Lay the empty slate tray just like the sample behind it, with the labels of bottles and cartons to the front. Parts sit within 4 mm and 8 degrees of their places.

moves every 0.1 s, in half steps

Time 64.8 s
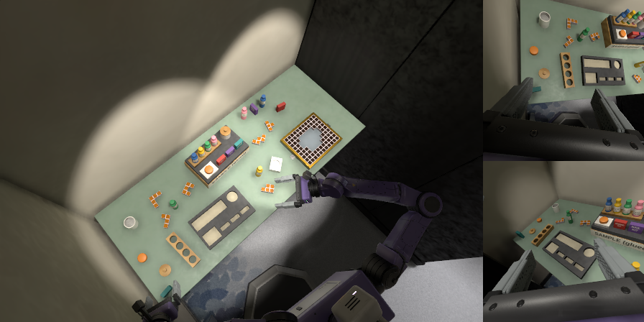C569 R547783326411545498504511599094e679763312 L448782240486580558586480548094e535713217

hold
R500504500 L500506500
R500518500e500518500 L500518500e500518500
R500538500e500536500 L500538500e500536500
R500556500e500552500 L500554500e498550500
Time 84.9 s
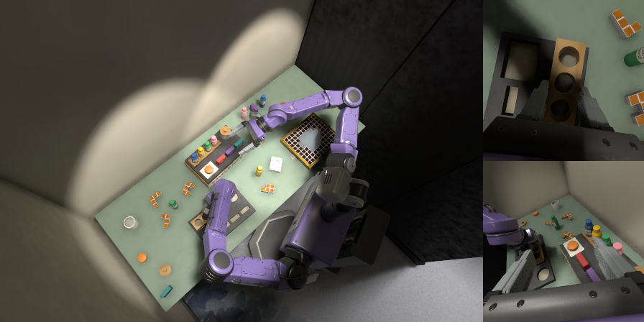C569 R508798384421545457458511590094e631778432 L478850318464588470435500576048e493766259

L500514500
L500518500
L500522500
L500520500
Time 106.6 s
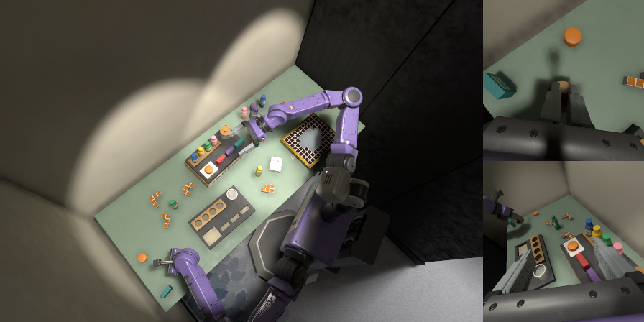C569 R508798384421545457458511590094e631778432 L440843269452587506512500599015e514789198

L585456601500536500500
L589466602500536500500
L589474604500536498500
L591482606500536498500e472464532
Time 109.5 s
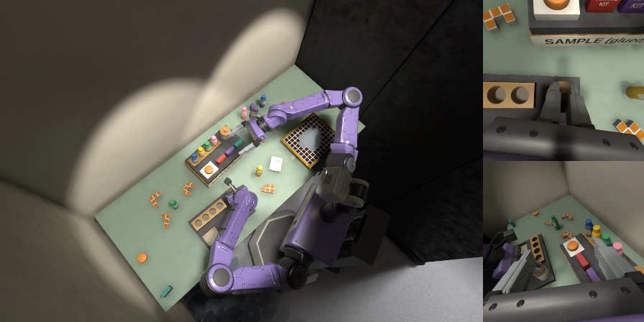C569 R508798384421545457458511590094e631778432 L505843345474588541584499554015e493766248

L500504500
hold
hold
hold
L500500498500500502510
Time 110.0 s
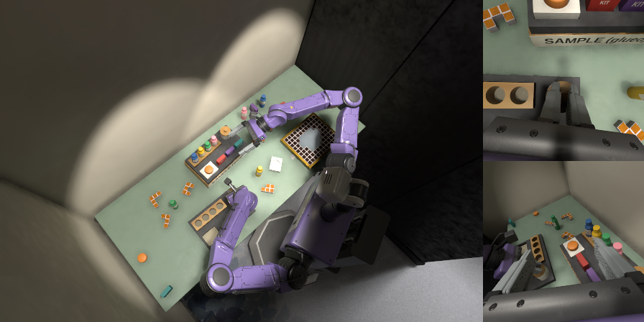C569 R508798384421545457458511590094e631778432 L505844345474588541584500554015e493766248

hold
hold
hold
L500494500
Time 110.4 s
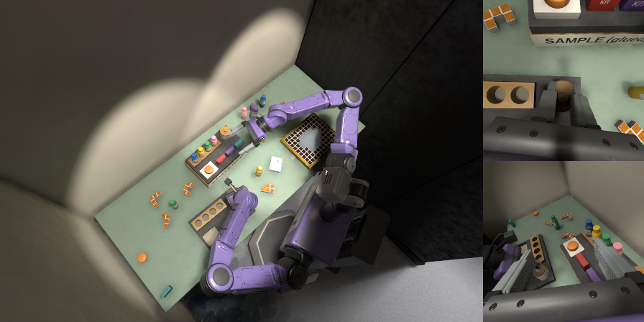C569 R508798384421545457458511590094e631778432 L505844345474587541584500554025e493766248

L498472498500498500500
L491450489500492500500
L476446463500478498500
L456458433500466498500
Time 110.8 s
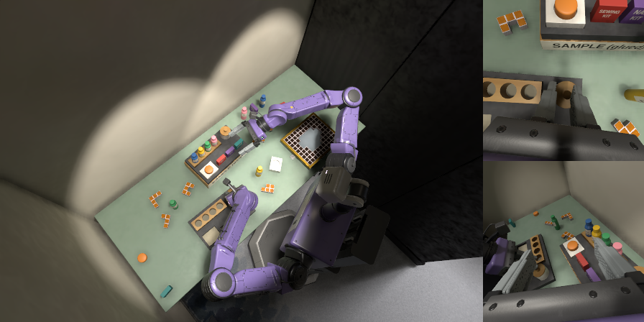C569 R508798384421544457458512590094e631778432 L503837342471587539580500560025e494764245

L442478414500458498500
L436490402498454500510
L433498400498452500500
L433500400498450500500
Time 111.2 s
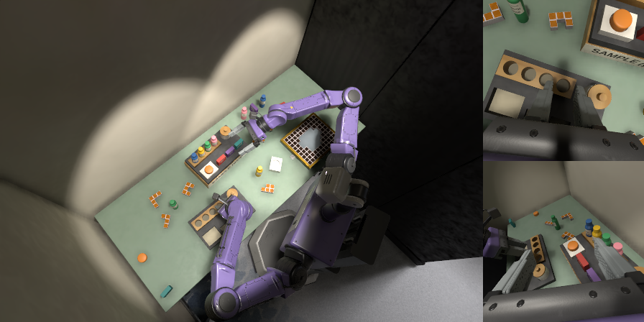C569 R508798384421545457458511590094e631778432 L492834325462588530562499579035e498764231

L435502400498450500500
L435502398498452500500
L435502398498452500500
L435502398498452500500
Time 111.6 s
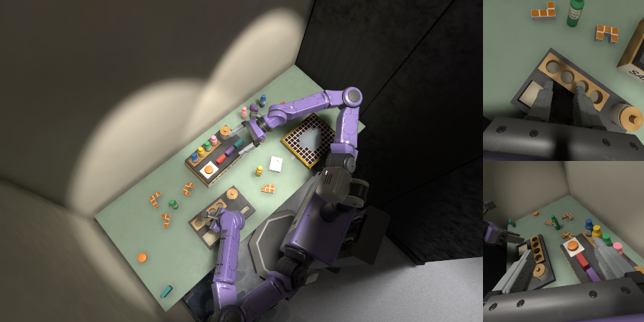C569 R508798384421545457458511590094e631778432 L481835308456588518537500593035e502769217

L435500398498450500500
L435500398498450500500
L435500398498452500500
L435502398498452500500
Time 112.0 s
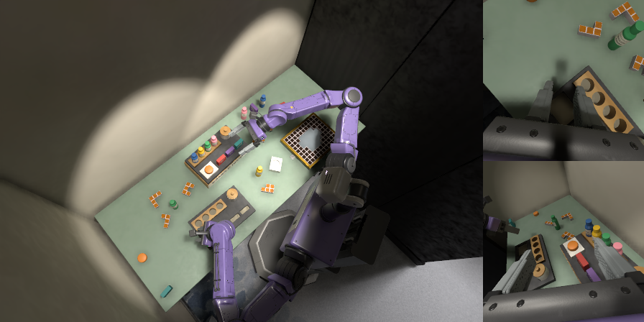C569 R508798384421545457458512590094e631778432 L470834291453588505510500599035e508775207

L435502398498452500500
L437502398498450500500
L437502398498450500500
L439500398498450500500
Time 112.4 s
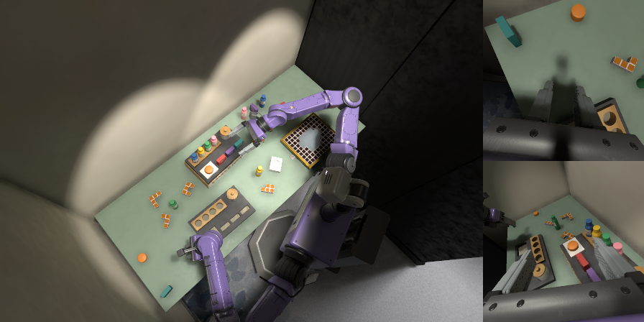C569 R508798384421545457458511590094e631778432 L459835274454588492482500598035e512782200

L439500398498452500500
L439502396500452500500
L437504396500452500500
L439508398498450500500
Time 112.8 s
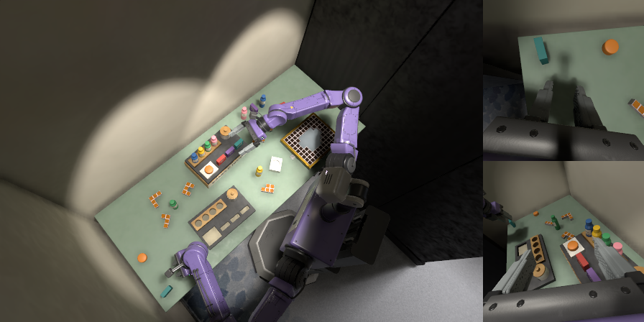C569 R508798384421545457458511590094e631778432 L449835257458589480455499589035e516788197

L439512400498452500500
L444518405498452500500
L450526415498458500500
L459532428498462500500
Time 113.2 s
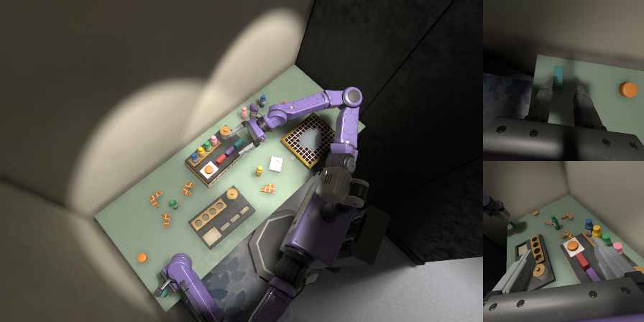C569 R508798384421545457458511590094e631778432 L439838242466589469433500574035e516789197

L471536448498470500500
L482532467498478502500
L491524485
L498512494500494500500
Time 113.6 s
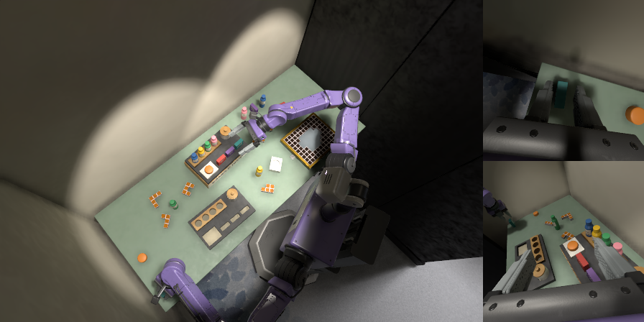C569 R508798384421545457458511590094e631778432 L436844236469588465425500566035e514787198

hold
hold
hold
L500518500500500500497
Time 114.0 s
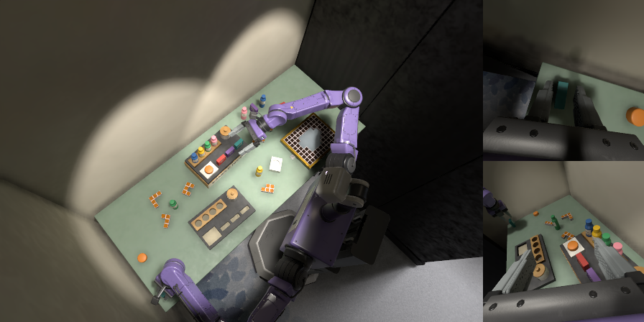C569 R508798384421545457458511590094e631778432 L436844236470589465424500565034e514787198

L500538500
L500548500500500500497
L500542500
L500526500500500502497
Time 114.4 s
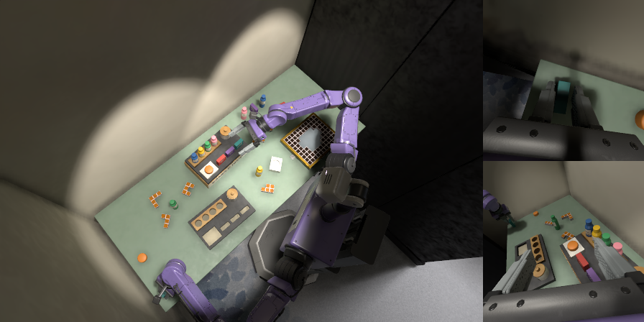C569 R508798384421545457458511590094e631778432 L436851236470589465424500565026e513787199

hold
hold
L502500500500500500497
hold
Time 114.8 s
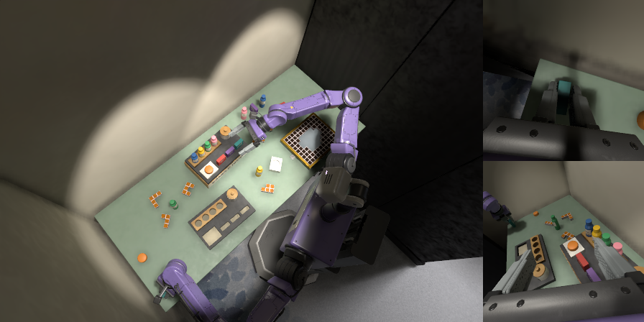C569 R508798384421545457458511590094e631778432 L436852236469588464424500565023e513788199

L500500500500500500497
hold
L500500500500500500497
hold
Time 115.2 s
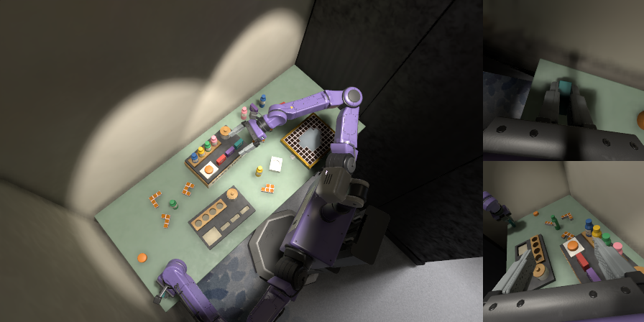C569 R508798384421545457458511590094e631778432 L436852236469588464424500565017e513788199

L500500500500500500497
hold
L500498502
L502484502500506500500
L504470506500514500500
L511460517500526500500
L518458531500536500500
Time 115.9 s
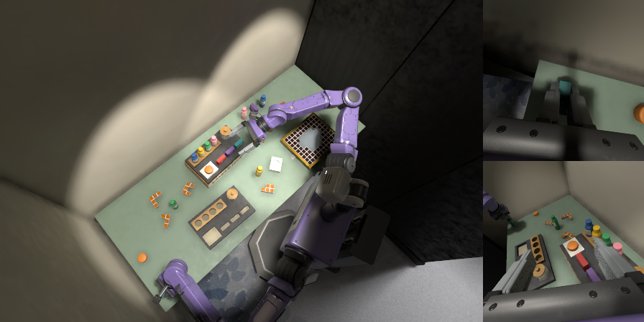C569 R508798384421545457458511590094e631778432 L437848237467588467429500570017e515789197

L525464544500544500500
L529470550500546500500
L530478556500548500500
L528482558500548500500
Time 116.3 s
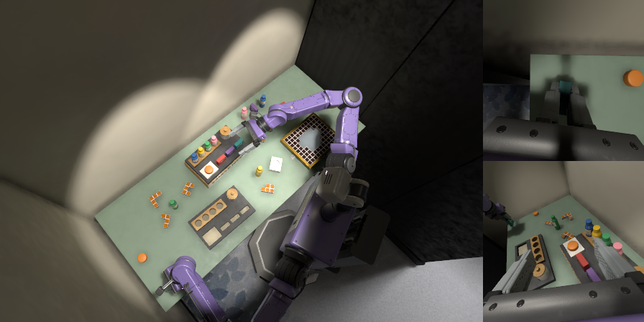C569 R508798384421545457458511590094e631778432 L442843245460588477450500586017e519795194

L526486562500548500500
L524490565500548500500
L522492567500548500500
L522494567500548500500
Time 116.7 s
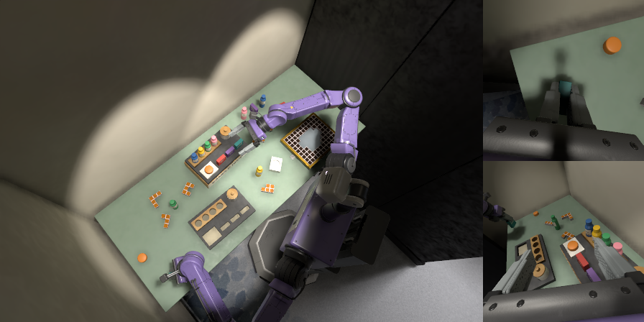C569 R508798384421545457458511590094e631778432 L446841256454588489476500597017e519796194

L522496567500548500500
L522498569500548498500
L520498569500548498500
L522500569502548500500
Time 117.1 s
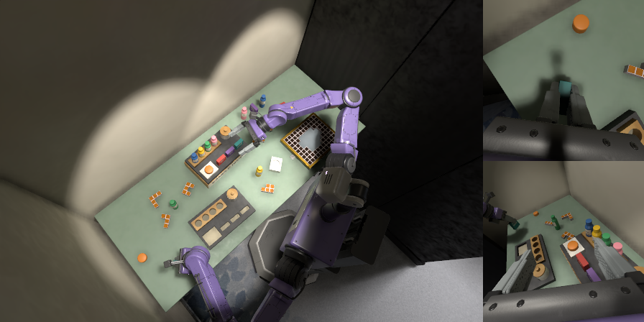C569 R508798384421545457458511590094e631778432 L449840268453588501504501600017e518793195

L522500567502548500500
L524500567502548500500
L526500566500548500500
L528500566500548500500
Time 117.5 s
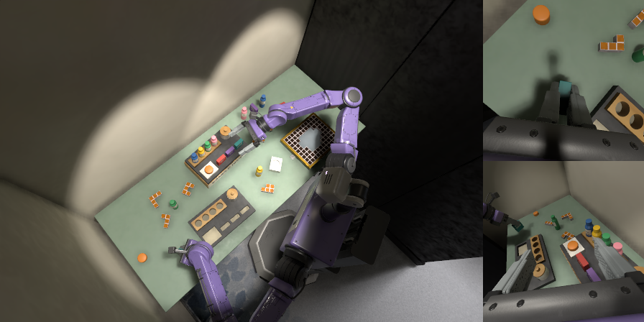C569 R508798384421545457458511590094e631778432 L453840279456588515532501595017e516790196

L532498564502548500500
L534498562502548500500
L538500560502548500500
L540500560500548500500
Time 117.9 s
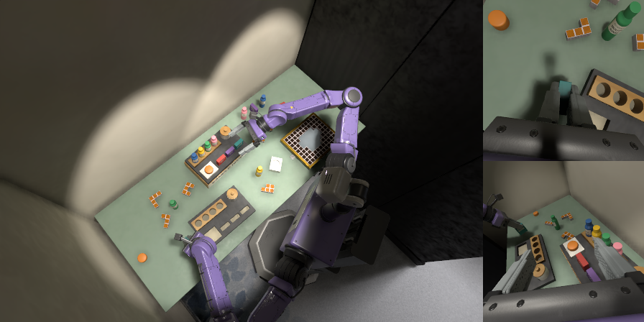C569 R508798384421545457458511590094e631778432 L459840290462588527558500582017e514786198

L544500557500548500500
L548498553500548500500
L551500549502548500500
L555500545502548498500
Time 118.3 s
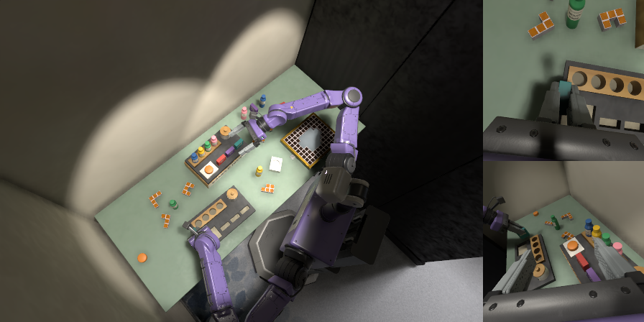C569 R508798384421545457458511590094e631778432 L467840299470588536578501562017e512782201

L557500542502548498500
L561498540500548500500
L563498538500548500500
L562500534500548500500
